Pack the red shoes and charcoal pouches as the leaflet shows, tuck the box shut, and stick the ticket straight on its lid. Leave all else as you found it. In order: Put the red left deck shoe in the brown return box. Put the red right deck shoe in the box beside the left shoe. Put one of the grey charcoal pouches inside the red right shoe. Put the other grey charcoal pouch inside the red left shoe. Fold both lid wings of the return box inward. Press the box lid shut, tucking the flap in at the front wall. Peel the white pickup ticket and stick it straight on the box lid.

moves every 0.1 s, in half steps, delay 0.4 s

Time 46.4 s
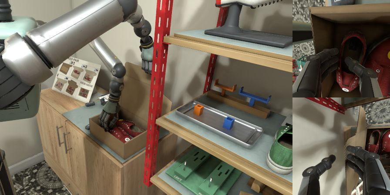C526 R517577506533588534439547436028t500476644i523522647m500522646r477522646e479500407 L457659495482597481568526569017t500518645i523484647m500484647r477483647e421543541

R440516401487500509500 L405480551511482478500t500513500i500488500m500488500r500488500e329526535
R444532400485502511500 L407502552509480480500t500513500i500488500m500488500r500488500e327536516
R448546401487502513500 L420514549508482485500t500513500i500488500m500488500r500488500
R452554402487500513500 L439518539505486489500t500513500i500488500m500488500r500488500
R459558404489500512500 L469510517t500513500i500488500m500488500r500488500
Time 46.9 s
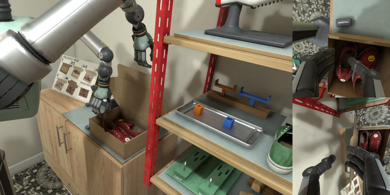C526 R504568488529591530438542434028t500476644i523522647m500522646r477522646e481489391 L442645505499599488563510577041t500530645i523471647m500471647r477471647e386540552

R464562403492500508500 L491504504
R466562403494500507500 L500498498502500500500
R466560401495500505500e528516453 L499498498
R466558403497500505500e524516452
R466558403497500503500 Lr500499500
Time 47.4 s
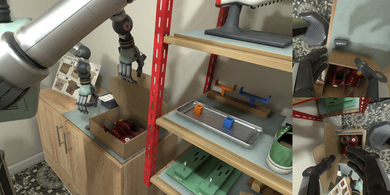C526 R489583460520596520434528430028t500476644i523522647m500522646r477522646e490492376 L426648515511599492554501584078t500549645i523452647m500452647r477452647e360545551

R470560402497500503500
R474560405497500503500
R477558416497500503500
R481550434
R488528464
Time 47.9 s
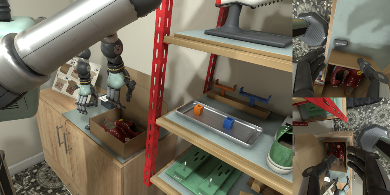C526 R481598436517597517433524429028t500476644i523522647m500522646r477522646e497498362 L426648515511599493553500584082t500551645i523451647m500451647r477451647e360544551

hold
hold
hold
hold
hold
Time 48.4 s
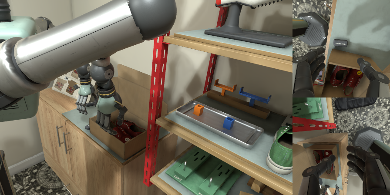C526 R477611420515598516433522429028t500476644i523522647m500522646r477522646e501504355 L427648515511599493554500584082t500551645i523451647m500451647r477450647e360544551

L497520497
L495544497
L492560498e516520502
L492568498
R499500498 L493566496
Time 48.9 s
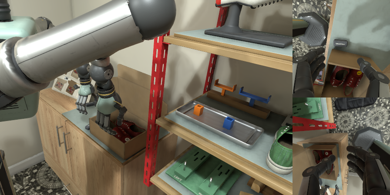C526 R477611420515598515433522429028t500476644i523522647m500522646r477522646e501504356 L427649515511599493554500584082t500551645i523451647m500451647r477450647e361545551

L499558494
L501552494
L503542495
L501532494
L499522494
